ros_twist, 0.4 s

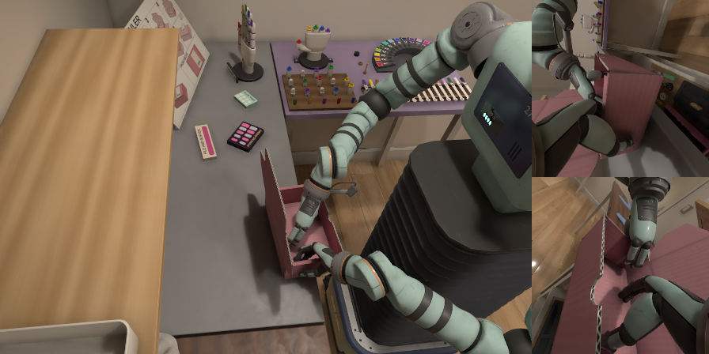R 447 -5 15, 15 -9 -98, 55 83 1, 63, tips 12 2 105, 17 77 105, 4 78 105. L 461 107 34, 61 5 -79, -13 99 -4, 5, tips 13 -31 104, 18 -48 104, 4 -49 104. Base. Camera 625 476 837, -11 -62 -77, -99 11 5

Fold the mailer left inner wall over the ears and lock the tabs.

right_twist: {linear: {x: -0.001, y: 0.000, z: 0.000}, angular: {x: 0.00, y: 0.00, z: 0.00}}
right_gripper: {position: 0.063}
right_thumb: {thumb_x: 0.000, thumb_y: 0.000, thumb_z: 0.000}
right_index: {index_x: 0.000, index_y: 0.000, index_z: 0.000}
right_middle: {middle_x: 0.000, middle_y: 0.000, middle_z: 0.000}
left_twist: {linear: {x: 0.001, y: 0.000, z: -0.015}, angular: {x: 0.03, y: -0.09, z: 0.00}}
left_gripper: {position: 0.008}
left_thumb: {thumb_x: 0.004, thumb_y: 0.025, thumb_z: 0.006}
left_index: {index_x: 0.002, index_y: -0.007, index_z: 0.002}
left_middle: {middle_x: 0.001, middle_y: -0.011, middle_z: 0.001}
cmd_vel: {linear: {x: 0.000, y: 0.000}, angular: {z: 0.000}}
